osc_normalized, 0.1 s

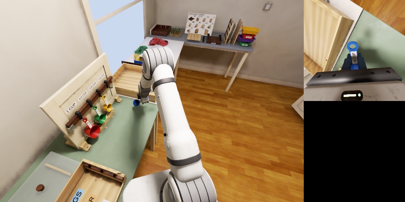R 713 24 99, 39 2 -92, -92 -7 -39, 19. Base. Camera 2 131 838, 67 -17 -72, -24 -97 0

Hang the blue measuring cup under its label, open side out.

[0.014, 0.046, 0.031, -0.083, -0.058, 0.195, 0.76, 0.000, 0.000, 0.000]
